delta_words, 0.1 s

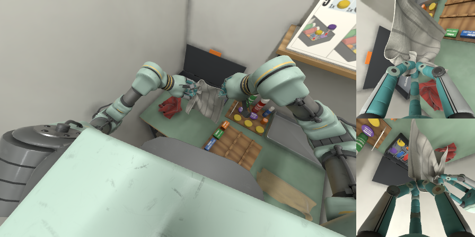R 191 387 352, -11 80 58, -95 -26 18, 0, tips 0 -6 148, 9 6 148, -5 3 149. L 70 451 405, 70 65 29, 16 26 -95, 1, tips 0 7 148, 8 -4 148, -7 -7 149. Base. Head 22 60. Camera 1526, 0 87 50, 100 0 0

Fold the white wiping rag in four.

R up 6 tipnear 1 tipright 2 open 47t500530478i463478466m538479464 L left 2 down 3 tipaway 0 open 42t500470478i463520467m536524465 B500500500
